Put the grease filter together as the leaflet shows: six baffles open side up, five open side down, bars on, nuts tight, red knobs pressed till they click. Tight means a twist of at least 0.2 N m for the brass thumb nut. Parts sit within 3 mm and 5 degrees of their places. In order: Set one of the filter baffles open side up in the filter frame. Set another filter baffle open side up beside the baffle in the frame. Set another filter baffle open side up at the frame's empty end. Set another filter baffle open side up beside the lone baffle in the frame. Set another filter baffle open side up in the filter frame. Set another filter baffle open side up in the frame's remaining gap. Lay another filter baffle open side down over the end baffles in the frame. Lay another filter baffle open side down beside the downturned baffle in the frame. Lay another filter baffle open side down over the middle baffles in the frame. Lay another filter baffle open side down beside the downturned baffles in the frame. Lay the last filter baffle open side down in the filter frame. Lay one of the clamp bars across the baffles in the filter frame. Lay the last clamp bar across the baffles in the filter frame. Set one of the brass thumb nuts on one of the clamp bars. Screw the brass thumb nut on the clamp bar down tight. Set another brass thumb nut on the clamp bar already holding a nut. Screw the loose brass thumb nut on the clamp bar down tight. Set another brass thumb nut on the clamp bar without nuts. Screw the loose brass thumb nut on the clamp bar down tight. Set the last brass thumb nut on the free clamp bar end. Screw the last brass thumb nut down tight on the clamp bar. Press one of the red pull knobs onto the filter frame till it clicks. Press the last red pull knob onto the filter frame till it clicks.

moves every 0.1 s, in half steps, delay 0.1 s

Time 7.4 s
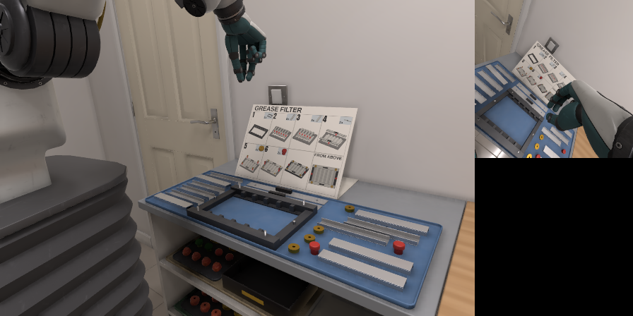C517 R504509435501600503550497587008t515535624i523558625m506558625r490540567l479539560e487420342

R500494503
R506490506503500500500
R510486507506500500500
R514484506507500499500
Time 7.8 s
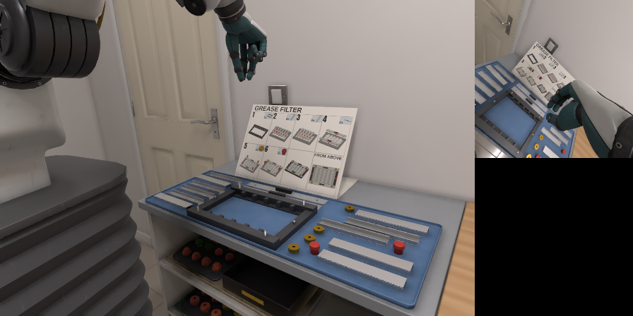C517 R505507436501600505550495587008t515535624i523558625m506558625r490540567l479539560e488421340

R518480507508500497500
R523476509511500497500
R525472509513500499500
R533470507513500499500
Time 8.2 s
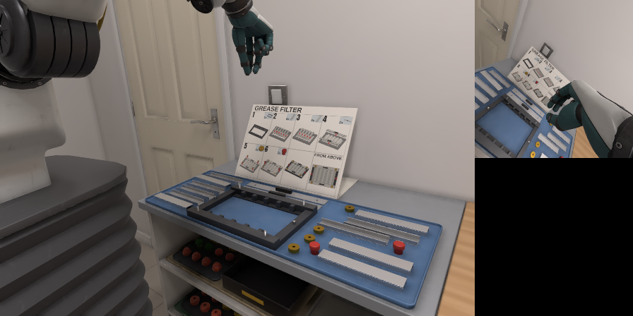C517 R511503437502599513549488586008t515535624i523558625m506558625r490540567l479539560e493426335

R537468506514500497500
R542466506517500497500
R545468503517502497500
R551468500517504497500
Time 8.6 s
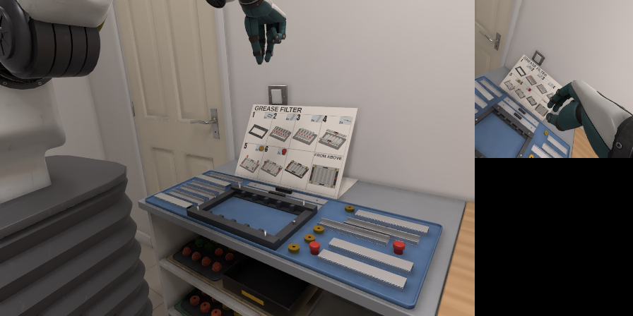C517 R519497438504597523549478584008t515535624i523558625m506558625r490540567l479539560e500435327

R555470499517504497500
R558472496520504497500
R562476494520506497500
R562482492518508499500
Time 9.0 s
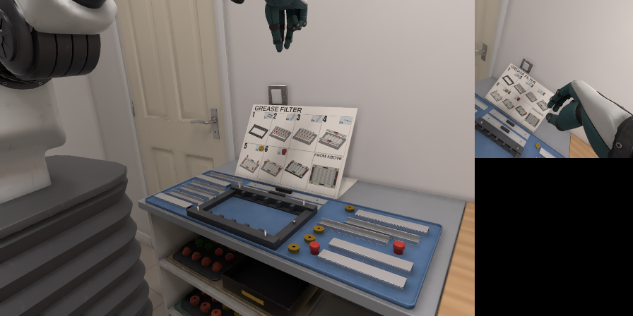C517 R531491438506593536551467579008t515535624i523558625m506558625r490540567l479539560e508451320

R564490490517508500500
R565496489517508500500
R564504487514508500500
R564512487514508503500
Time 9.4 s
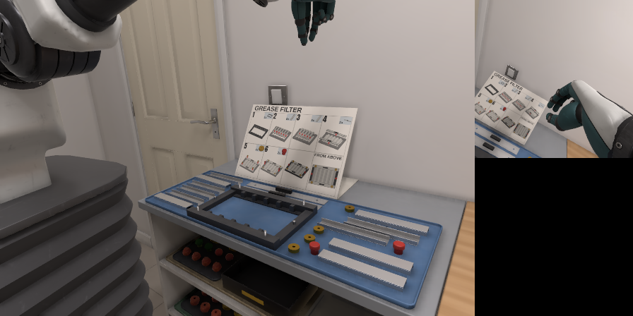C517 R547490435508588548556456570008t515535624i523558625m506558625r490540567l479539560e514470316

R562520489514510503500
R559530492513510504500
R552538496510508504500
R547544499508508506500e503600523
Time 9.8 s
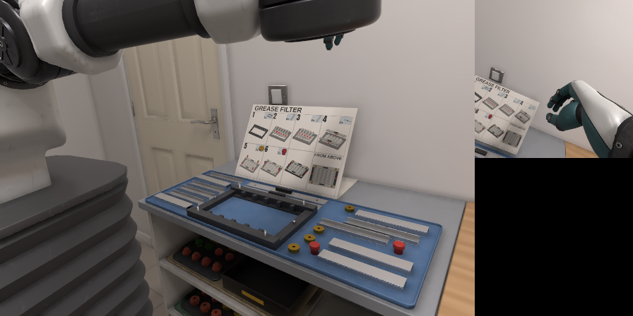C517 R560497433509583555562452562008t515535624i523558625m506558625r490540567l479539560e516491317

R544552502507508507500
R541560504506508508500
R540568506501508507500
R541576504497508506500
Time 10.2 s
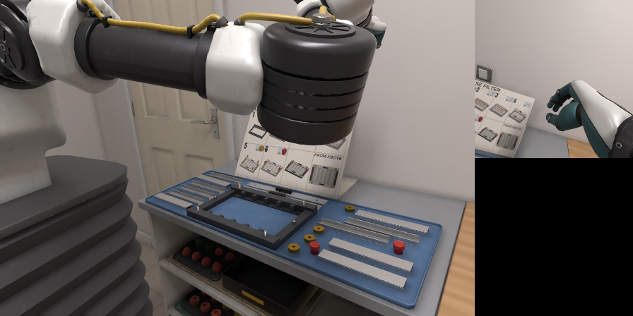C517 R569508433507581558567453557008t515535624i523558625m506558625r490540567l479539560e516512324

R544588502492506503500
R544602496484506501500
R545616489476506501500
R542622480470504499500
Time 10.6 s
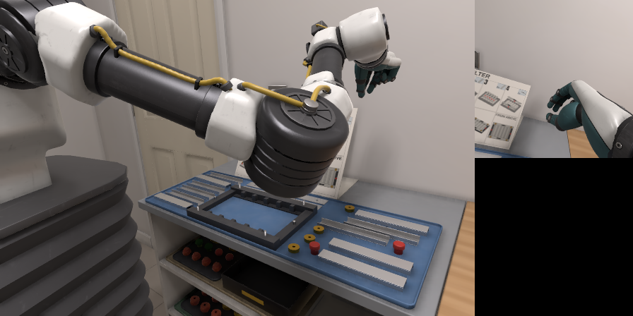C517 R578529432507586550571460558008t515535624i523558625m506558625r490540567l479539560e512528335

R534624475467502499500
R524618470466498500500
R516606470467496501500
R506594472469494503500
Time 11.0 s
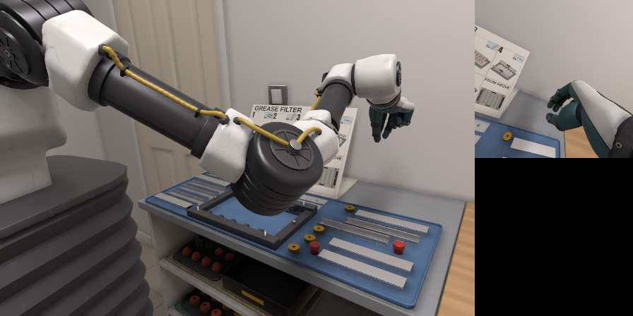C517 R586555426506596529571475566008t515535624i523558625m506558625r490540567l479539560e508536343

R499586473472492503500
R494574477475492503500
R492564480479492504500
R489550483483494503500
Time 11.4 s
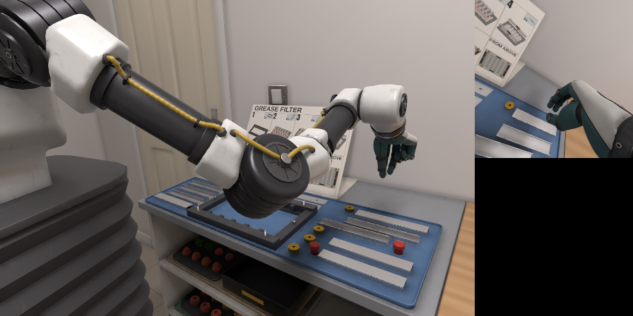C517 R586576420502600508567493574008t515535624i523558625m506558625r490540567l479539560e506540349

R490540484486494503500
R492528489489494503500
R494516494
R494504497
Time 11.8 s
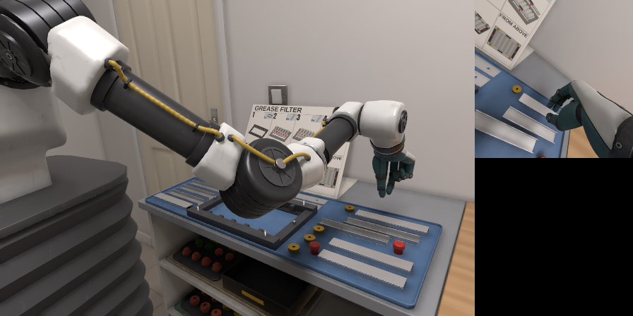C517 R584582417500600501564500577008t515535624i523558625m506558625r490540567l479539560e504542351

hold
hold
hold
hold
hold
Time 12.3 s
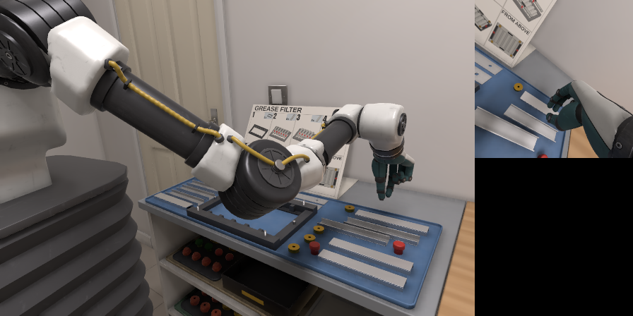C517 R584583417500600500564500577008t515535624i523558625m506558625r490540567l479539560e504542351

hold
R494492500
hold
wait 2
R497528497
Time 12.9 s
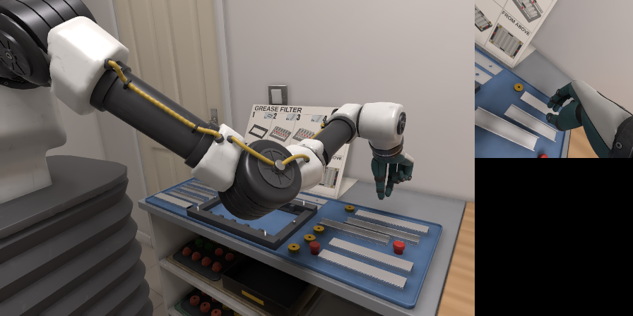C517 R584583417500600500564500577008t515535624i523558625m506558625r490540567l479539560e504542350

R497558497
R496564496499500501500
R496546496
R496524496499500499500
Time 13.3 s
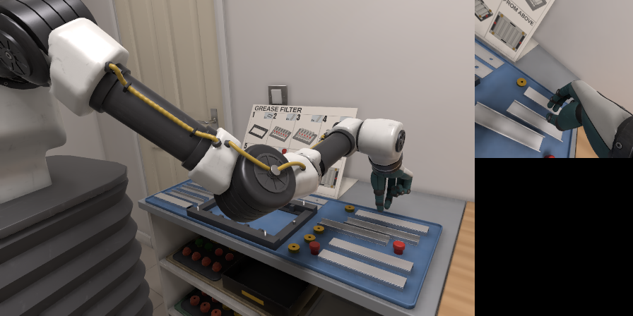C517 R584594416499600500564500577008t515535624i523558625m506558625r490540567l479539560e502544353

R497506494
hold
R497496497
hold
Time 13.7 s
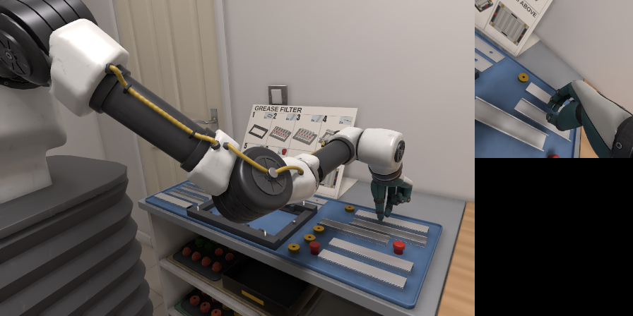C517 R584596415500600499564501577008t515535624i523558625m506558625r490540567l479539560e502545353

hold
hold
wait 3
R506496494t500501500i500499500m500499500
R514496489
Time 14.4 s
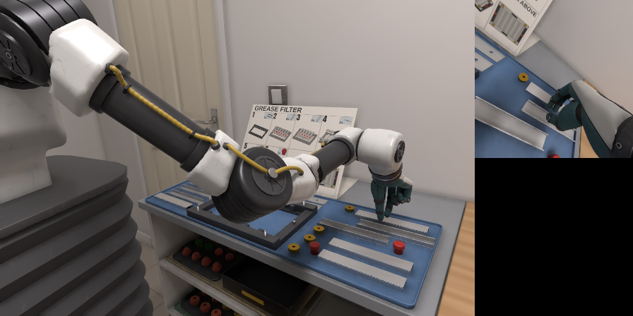C517 R584596415500600499564501577007t515535624i523558625m506558625r490540567l479539560e502545353

R521496484
R523496486
R520496489501502499500
R511496492
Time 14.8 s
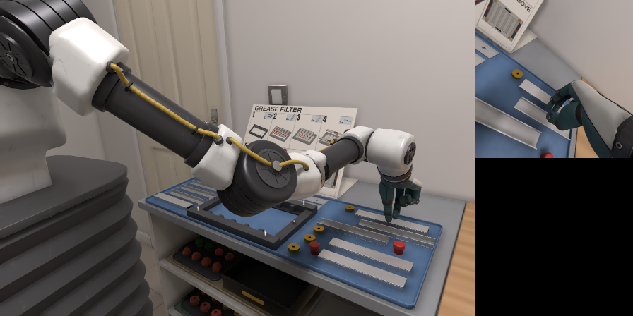C517 R589596412500600500565500576006t515536624i523557625m506557625r490540567l479539560e504542355

R504494496
R500494497500500500500
hold
hold
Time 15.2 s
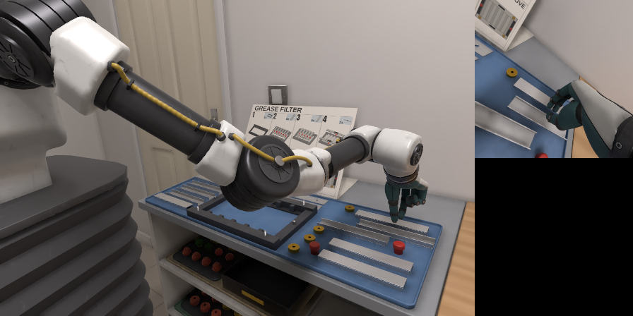C517 R590596412500600500565500576006t515536624i523557625m506557625r490540567l479539560e505541355

hold
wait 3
R496514499
R496532499
R496534501
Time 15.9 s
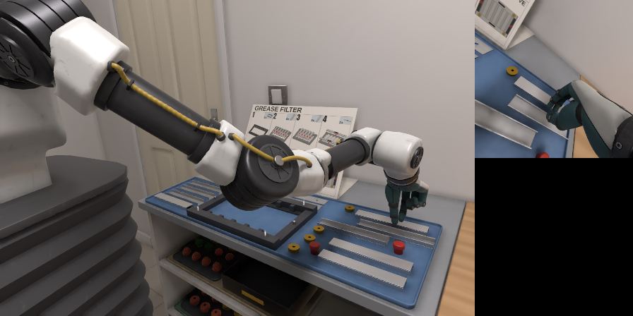C517 R590600411500600500565500576006t515536624i523557625m506557625r490540567l479539560e504541357

R496522501
R494508497
R490500493
R493498493
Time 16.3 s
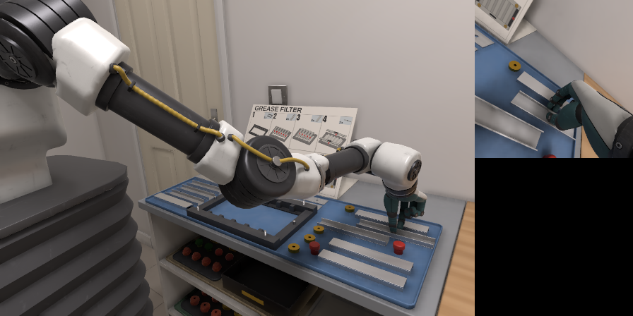C517 R590604411500600500565500576006t515536624i523557625m506557625r490540567l479539560e504542358

R497500497
hold
hold
hold
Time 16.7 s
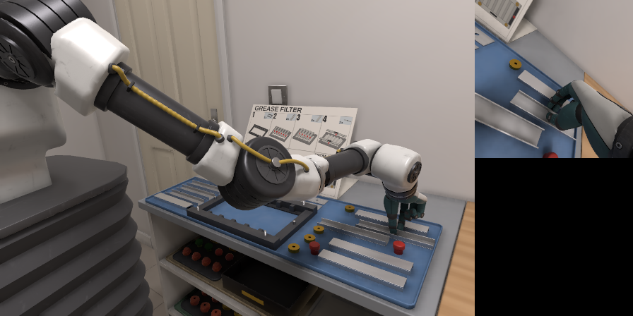C517 R590604411500600500565500576006t515536624i523557625m506557625r490540567l479539560e504542358

Rt500505500i500496500m500496500
hold
Rt500505500i500495500m500498500
Rt500502500i500499500
Rt500507497i500497498m500497498r500500498l500500499
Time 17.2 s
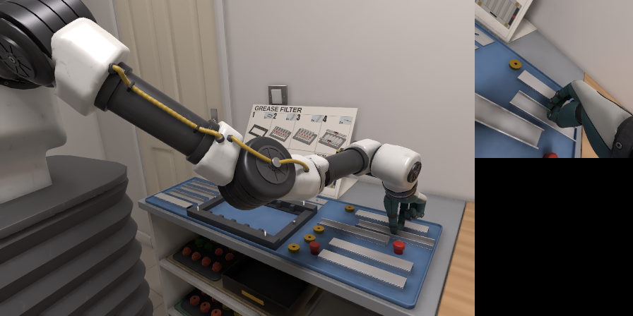C517 R590604411500600500565500576000t515540625i524554626m506555626r490540567l479539560e504542358

Rt501512495i499495497m500494497r500500497l500500497
Rt501514494i498493497m500493496r500500497
Rr500500497l501500497
R496490501r500500497l501501497
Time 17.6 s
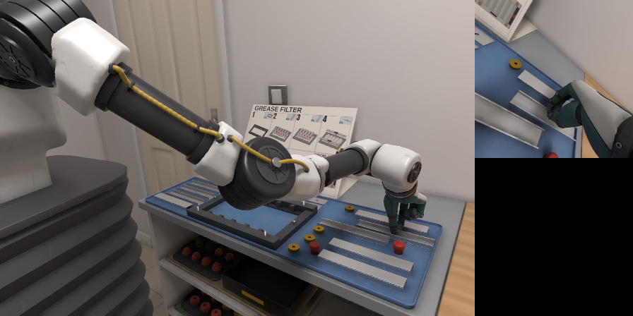C517 R590604411500600500565500576000t515541624i523554625m507554625r490540563l479539557e504542358

R497482500r500500497
R497468500r500500497l500500498
R497450497m499494498r500500497l500500498
R490444499500496500500
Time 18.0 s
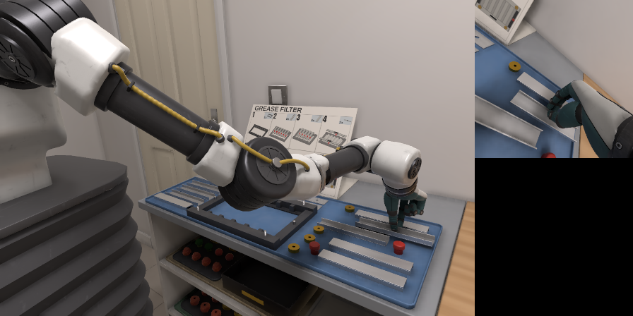C517 R590599411500600500565500576000t515541624i523554625m507554625r490540559l479539554e504542355

R477452503500486500500
R460466508500476500500m499494497r500501498l500501499
R445478515500466500500
R435486517501460499500
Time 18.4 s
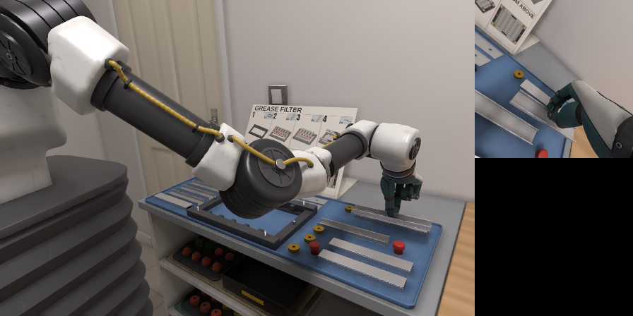C517 R583592413501600500552500585000t515541624i523554625m506553625r490541557l479540552e504542348

R431492518501454499500r499501499l500501499
R428496518499452499500
R428496518499454499500
R426496520501454499500r500502499
